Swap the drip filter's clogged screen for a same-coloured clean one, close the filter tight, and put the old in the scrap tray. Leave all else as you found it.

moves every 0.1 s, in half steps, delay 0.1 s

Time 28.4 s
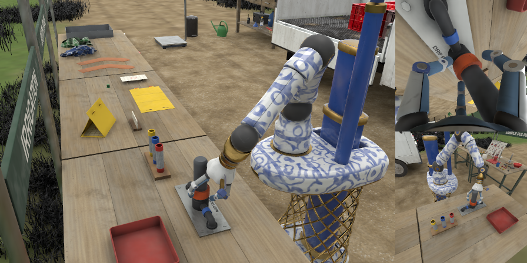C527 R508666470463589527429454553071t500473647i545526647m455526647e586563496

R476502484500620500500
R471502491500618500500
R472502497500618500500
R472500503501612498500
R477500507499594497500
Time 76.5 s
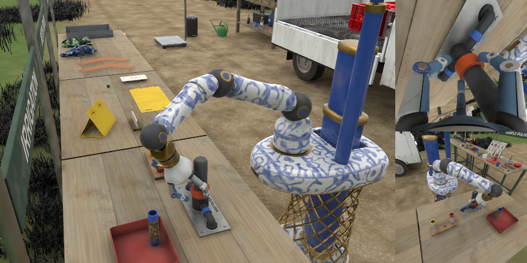C527 R498666471542589520580454539063t500471649i538522647m462522646e519596523

Rt500509498i493497499m504497500
Rt500509498i493496499
Rt500508498i492496498m504498500
Rm505498500
Rt500504499
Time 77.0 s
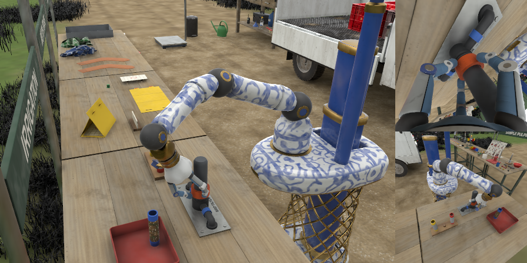C527 R498666471542589520580454539049t500484647i536520647m465520647e519596523

Rt500505499i492497499m506498500
R502500501500504500500t500507499i492498499m507498500
R500500506500528500500t500508498i491498499m507498499
R498500514500558500500
R498500525500588500500
R503500528500610500500t500500498m500499499
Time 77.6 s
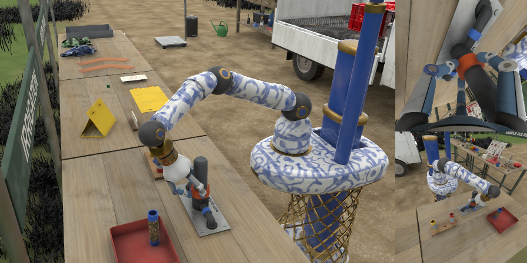C527 R497666472545589508587454516046t500487648i537520647m468519647e518592533

R511498531501620498500t500498499m498499499
R518498529501624498500t500497498i491498499
R522500524501624498500t500501498i493499500m500500499
R524500518500622500500t500504497i494499499m502502499
R527500513500620500500t500508498m505503499
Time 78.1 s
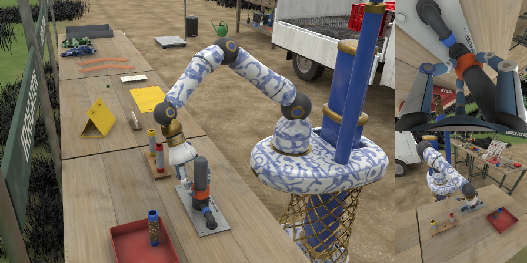C527 R499666478532589467563454437049t500482646i535519647m465517646e527574553

R529500507500620500500
R531500502501620498500t500505501m504501501
R529500495503614499500t500505500m505501501
R522500490502588501500t500505500m505502501
R516500490499562502500t500506499i495498500m506501501
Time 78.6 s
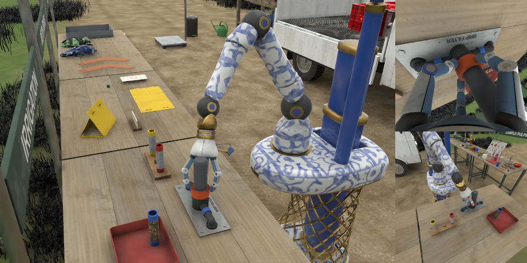C527 R505667480487589456474454415048t500485647i535520647m465520647e552553549

R510500489500548500500t500507498m507500500e547486448
R508500488502544501500t500507497m508498499e546490443
R509500486502544501500e548492436
R507500485502544501500e551496433
R505500485502542501500
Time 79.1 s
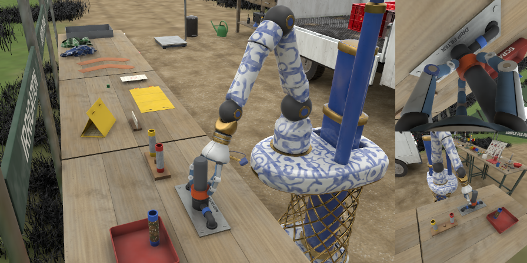C527 R508667478466589469434454440047t500487647i536521647m467522648e569549531

R503498484501542503500
R501498484501544503500e548508438
R501498484501544503500
R500500481502556501500t500499499m501497499
R498498474502584501500t500498498m499496498
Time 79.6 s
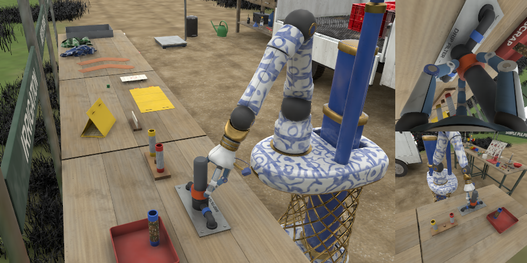C527 R509667477458589482417454468047t500487647i537520647m467521648e579550519

R494498468503610503500t500497499i495498500m498495499e551556388
R490498467505620504500t500500498m500495499
R487498470503620503500t500503498m503497499
R482500473501622503500t500508498m506501499
R478500478502622501500
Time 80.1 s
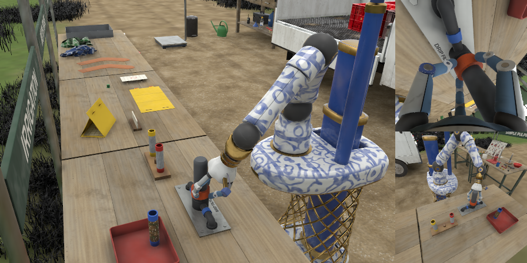C527 R508667471461589524424454546048t500482646i535517647m465515646e587564494

R472500482502620501500
R470500490500618500500t500504500m503504501
R467502498500620500500t500505500i496499500m505505501
R469500505500610500500t500505500m506504501
R474500508503592499500t500506499m508502500
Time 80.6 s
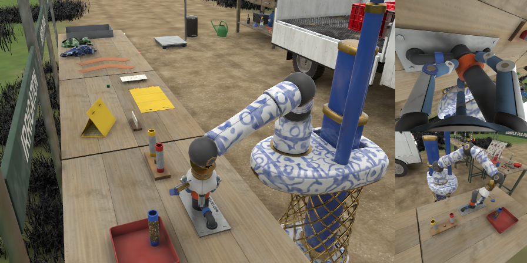C527 R503667467508589545516454588047t500486648i535519648m466520647e563590479

R484500510501564498500t500505497m509500498
R491500508501532498500t500503497m507498499
hold
hold
Rt500499500m501498499
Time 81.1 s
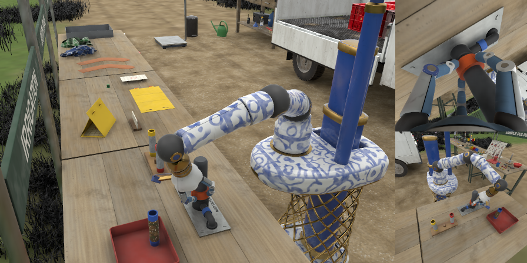C527 R500667468525589539548454575046t500487647i536519648m466521648e555595481

Rt500496499i508505501m493504501
Rt500496499m492505501
Rt500496499m493507501
Rt500496499i505503499m494505499
Rt500494500i503502498m496502498
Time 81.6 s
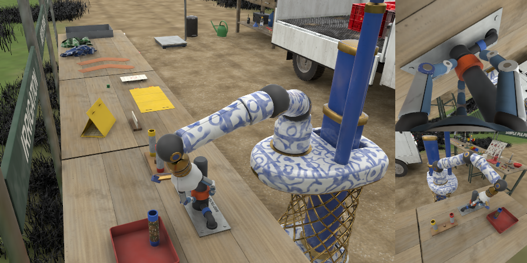C527 R500667469525589539547454575061t500482646i543523649m459525649e555594481

Rt500492501i503503498
Ri501502498
hold
Rm499500500
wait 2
R507500498499472502500
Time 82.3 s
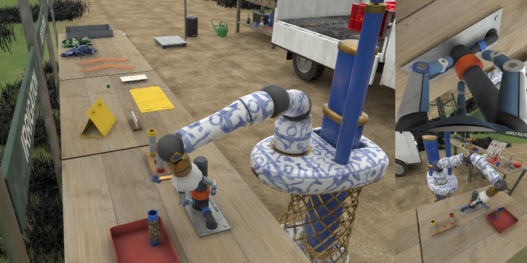C527 R500667469525589539547454575071t500474646i545526646m455526647e555595481

R515500494499440502500
R525498494500410500500
R528498499500390500500
R530496504500380500500
R529496509502378501500
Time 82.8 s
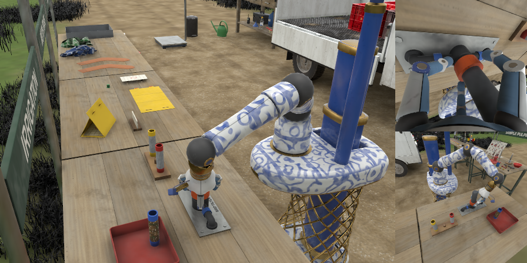C527 R504667468494589545488454588071t500474646i545526646m455526647e570586480

R527498515502380501500
R523498520500380500500
R519498525500380500500
R514500528500380500500
R508502528498382499500
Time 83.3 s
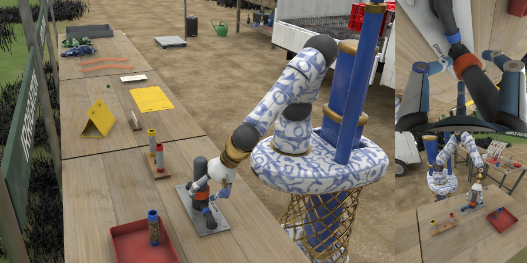C527 R509667472456589516416454530071t500474646i545526646m455526647e588563496

R501502528499390497500
R497500522501412498500
R496498513500438500500
R495498509498452499500e457486555
R492500510499456497500e455490555
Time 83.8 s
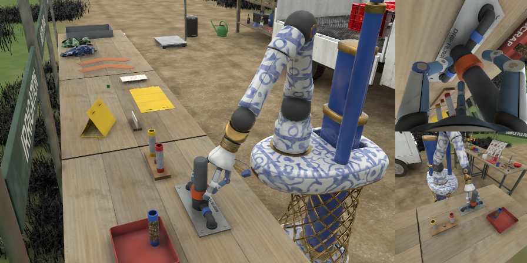C527 R509667476458589480421454461071t500474646i545526646m455526647e578550519

R492500510501456498500
R493500508500456500500
R493498508498454499500
R491500508499454497500e442508567
R489498507499454497500e449512559
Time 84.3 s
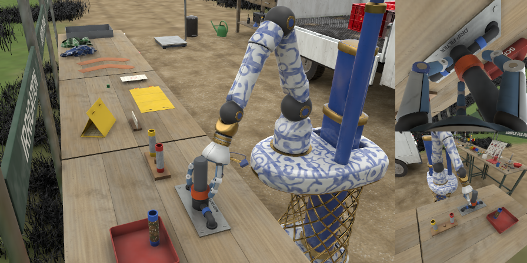C527 R507667478469589466442454433071t500474646i545526646m455526647e566549535

R491500503498454499500e451514553
R488500504498442499500e443522559
R480500504498414499500e418542572
R472500503498390499500
R468500500498380499500
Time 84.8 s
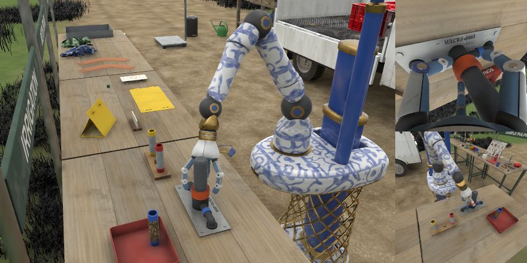C527 R504667479494589455489454412071t500474646i545526646m455526647e551554550

R470500494498378499500
R473502487498378499500
R476502482500380500500
R482502477500380500500
R488502471500378500500
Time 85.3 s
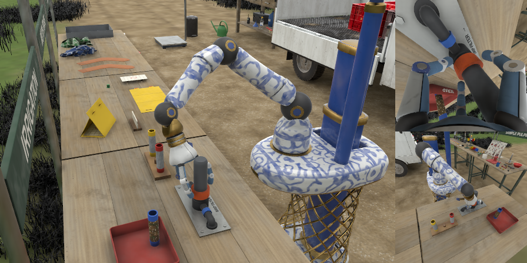C527 R498667477538589473573454449071t500474646i545526646m455526647e525577553

R495502469500380500500
R501500471501388503500
R506500475501404503500
R507500479502430501500
R506498489500464500500
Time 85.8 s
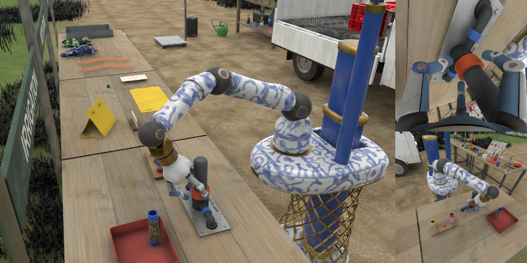C527 R498667472544589516583454531071t500474646i545526646m455526647e517596528

hold
hold
hold
Rt500504501i493496500m508495499
hold
Rt500504501i493496500m507496500
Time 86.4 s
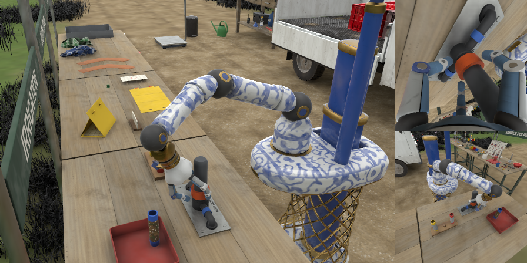C527 R498667471542589520580454539069t500474647i544525646m456526647e518597524

Rt500505500i494497500m506497500
Rt500506500i494497500m505497500
Rt500506499i494497500m505497500
Rt500506499i494497500
Ri493497499
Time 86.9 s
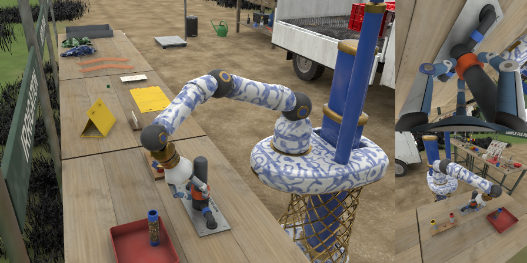C527 R498667471542589520580454539051t500482647i537521647m466520646e518597524

Rt500507499i492496499m503498500
R500500500t500507499m504498500
Rt500508498m505497500
Rt500509497i492496499m506497500
R502500501502504501500t500509495m506497499
R500500506502528501500t500508495m506496498
R499500515500558500500
R500500525500590500500
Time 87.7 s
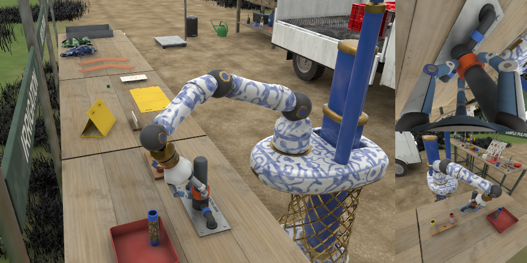C527 R498667471543589518582454533047t500487647i538521647m468519647e518596525

R503498530500610500500
R509498530500620500500
R516498528499622497500
R524498525499624497500
R527498519501622498500
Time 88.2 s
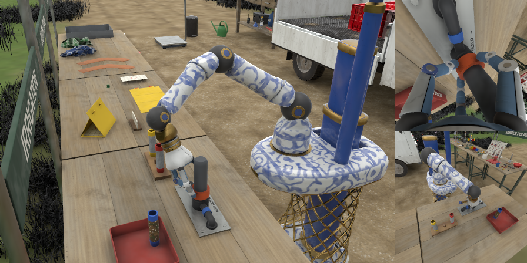C527 R498667477538589476575455453046t500486646i537520647m468517646e522580550

R532498512501624498500
R534500507501624498500
R535500501500622500500t500502500i494500499m500503500
R533502494500616500500t500503500i490499499m501505501
R524500491500590500500t500505500i490500499m501506501
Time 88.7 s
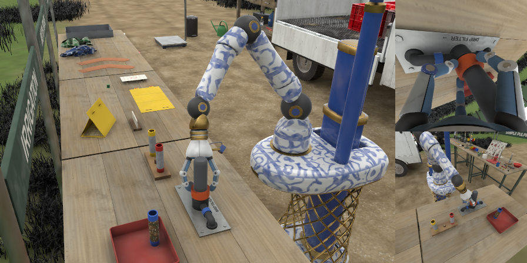C527 R504667480496589454493454411047t500485647i536519647m466516646e546557554

R515500492500564500500t500507498i490500498m504505500
R509500492500550500500t500508497i490500498m507503499
R508500490500546500500t500508496m509502498e549488440
R506500489500546500500e550492436
R506500489502546501500e553496433
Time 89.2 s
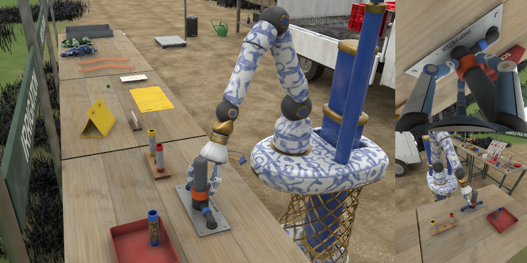C527 R508668479471589464444454431047t500487647i534520647m465521647e563550537

R504498489501546503500e555500434
R502498488499546502500t500498500m503497500e555504434
R500498487499544502500e552508437
R500498487501544503500t500497500e549512440
R500498487502554501500i491499498
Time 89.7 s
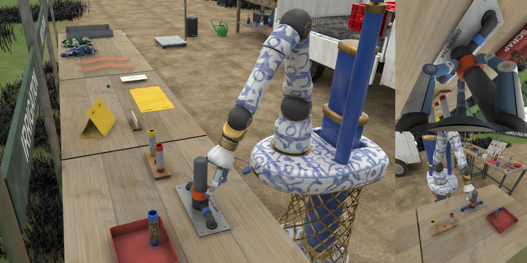C527 R509668476460589478421454459048t500485647i534520647m464520647e576550521

R500498481502582501500t500502499i492500499
R497498476501608503500t500504499e559554391
R492498472501620504500
R486500472501622503500
R483500475499622502500i492501499
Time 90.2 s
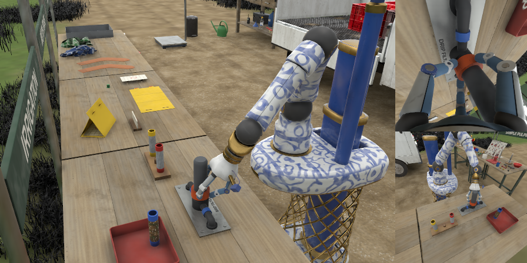C527 R509667472456589513415454525048t500484647i534518647m464519647e589560498

R477500480499620502500t500506498i494501499m504499499
R473500487499620502500t500508497i496500499
R471502493500620500500t500509497i496499499m504498499
R469502498500622500500t500509497i497499500
R469500505500616500500m502498500
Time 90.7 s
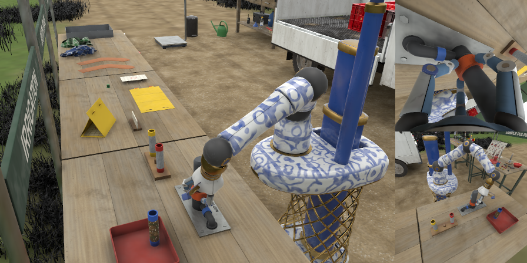C527 R505668467490589545482454587046t500486647i534519647m464519647e576584479

R473500510501598498500
R481500513499574497500
R491500510498540499500t500496500i496499500m501499500
Rt500494500i497499500
Rm502499500
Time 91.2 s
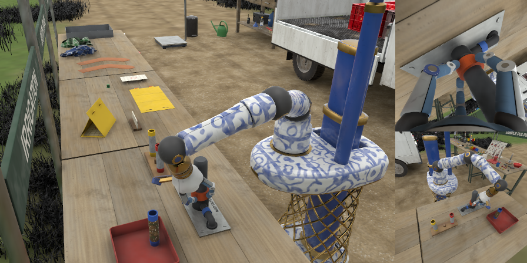C527 R500668468524589540546454576044t500488647i535518647m465517647e556595480

Rm502499500
Rt500496499i508504501m493504501
Rt500495499m492505501
R499500502t500494500i508505501
Rt500493501i505504500m495505500
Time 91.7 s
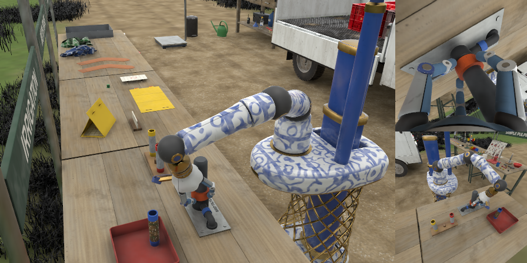C527 R500668468524589539547454575055t500480646i540519648m461519648e556595480

Ri503504499m497505499
Ri502504499m497504499
Ri502503498m498503499
Ri501502499
hold
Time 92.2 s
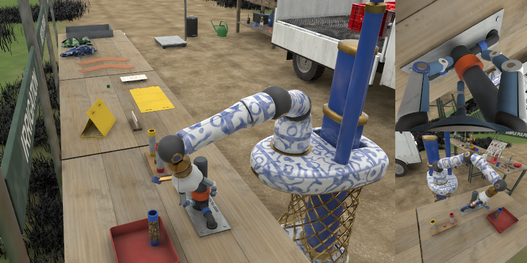C527 R500668469524589539547454576070t500474647i545525647m455525647e556595480

hold
R507500498500474500500
R515498494500442500500
R523496493500412500500
R527498496500394500500
R528498503502384501500
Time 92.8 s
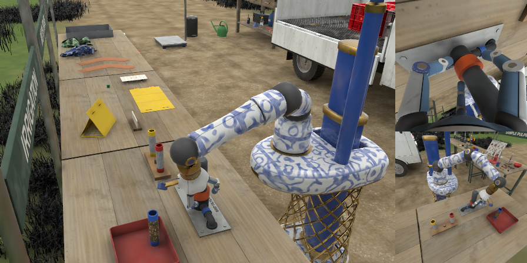C527 R502668468509589545517454587071t500474647i545526647m455526647e565590478

R529496507502384501500
R527496515500382500500
R525496519500382500500
R520498523500384500500
R515500526500384500500
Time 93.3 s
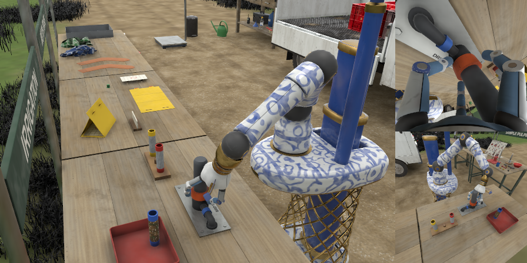C527 R508667470466589530433454559071t500474647i545526647m455526647e587569489

R508500528500386500500
R503500528498390499500
R499500521499412497500
R495500515500436500500
R495500509500450500500
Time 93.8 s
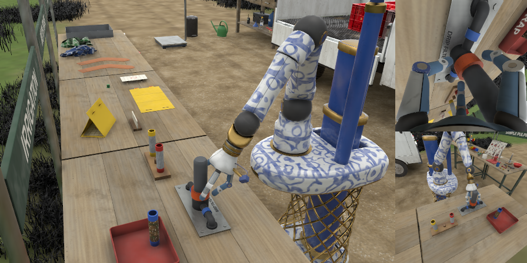C527 R509667475456589488414454478071t500474647i545526647m455526647e582552514

R496500511499452497500e451488560
R494498513499454497500
R492500510500454500500
R491500508500456500500
R492500506499456497500
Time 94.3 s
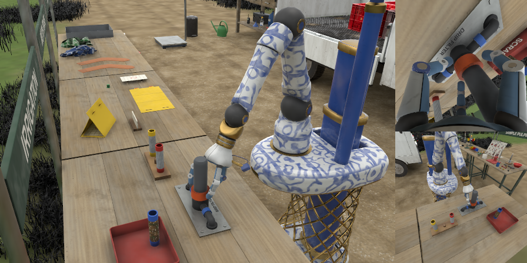C527 R508667478464589471432454443071t500474647i545526647m455526647e570549529

R492498506499456497500e445510566
R489498507499452497500e448514561
R485502506499430497500e427530575
R477500505496402499500e402550594
R470498503496386499500e392570587
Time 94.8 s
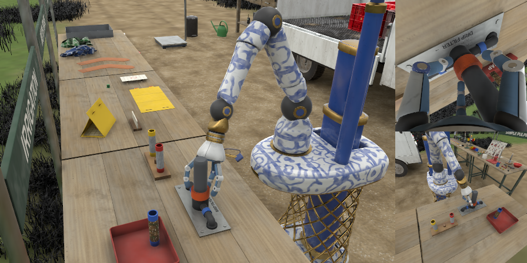C527 R506668479482589459464455418071t500474647i545526647m455526647e555552546

R469498498498384499500
R470502494498382499500
R472502489498384499500
R478504482498384499500
R482504477500384500500
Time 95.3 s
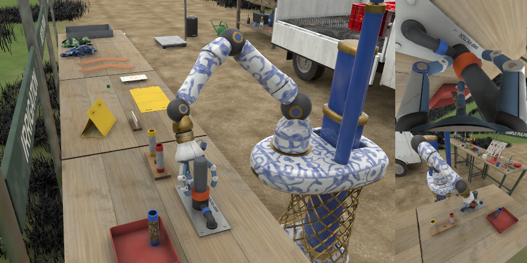C527 R499667478531589465559454434071t500474647i545526647m455526647e524578555

R489504475500384500500
R494504473502384501500
R500502473501402503500
R504500476499420502500
R504500487500454500500
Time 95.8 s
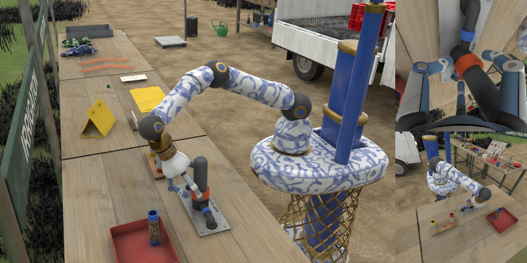C527 R497668474546589502588453505071t500474647i545526647m455526647e516594535

R502500494502482501500
hold
hold
R502500501500500500500t500507500i494497500m508496500
Rt500511501i486492500m514492500
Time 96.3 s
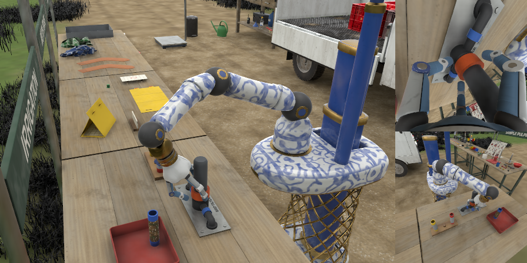C527 R497668472545589512586454523071t500474647i545526647m455526647e517597529

Rt500512501
Rt500509500
Rt500508499i490495499m505497500
Rt500511496i486492497m508496498
Rt500514494i484491496m511494497
Rt500517492m513494496
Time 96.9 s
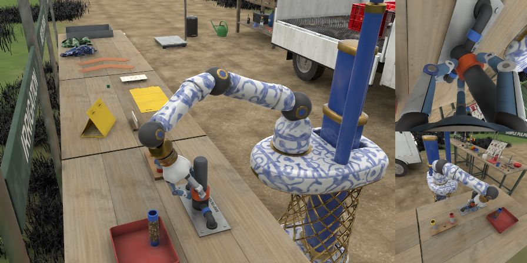C527 R497668472545589512586454523047t500486648i536520647m466519647e517596529

Rt500518490i484492496m514493496
R503498499t500519488m516494495
hold
hold
R504496508500528500500
R503496516500560500500
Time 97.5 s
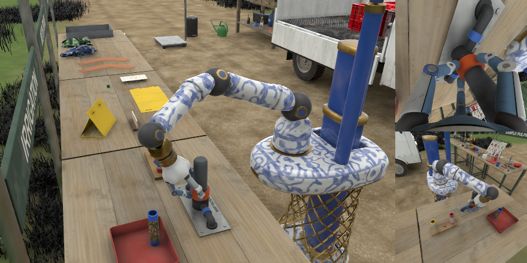C527 R497668472545589512586454521043t500489646i536521647m468518646e517597529

R506496525498590499500
R510496527498608499500
R518496527500620500500t500499502i491496498m500501501
R524496525501620498500t500498503i486494497m500502502
R528496518499620497500t500499503i483494496
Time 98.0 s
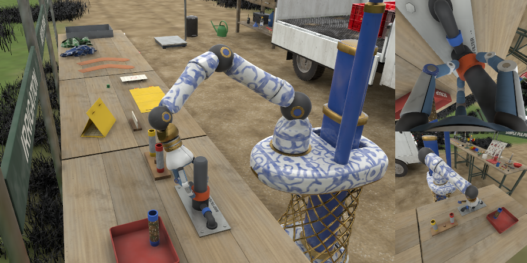C527 R498668477536589473572455447045t500486647i536519647m468517646e521583550

R531500514499622497500t500503500i481496495m503503501
R534502507501622498500t500508497i480499495m506504500
R534502500501620498500t500512494i479501495m508504498
R530502493500610500500
R527502490500602500500t500505497i496500500m505500498
